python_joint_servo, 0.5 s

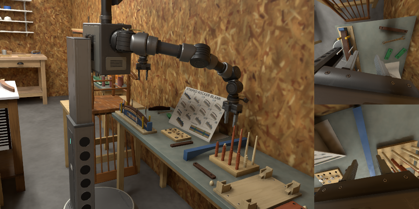R joints 84 34 -125 42 -59 24 -75, 616 -501 172, 1 0 -100, 1 -100 0, 55. L joints 102 46 -114 119 -72 0 52, 452 311 290, 0 0 -100, 95 -32 0, 48. Torso joints 894. Base. Camera -481 -1553 667, 48 83 -27, 87 -49 5
right.servo_j([1.469, 0.594, -2.182, 0.730, -1.021, 0.412, -1.301])
right.gripper.move(0.055)
left.servo_j([1.777, 0.795, -1.989, 2.069, -1.265, 0.000, 0.915])
left.gripper.move(0.048)
torso.move(0.894)
base.move(0.000, 0.000, 0.000)

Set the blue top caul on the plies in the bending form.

right.servo_j([1.309, 0.685, -2.107, 0.876, -0.880, 0.251, -1.241])
right.gripper.move(0.043)
left.servo_j([1.777, 0.796, -1.989, 2.071, -1.265, -0.001, 0.915])
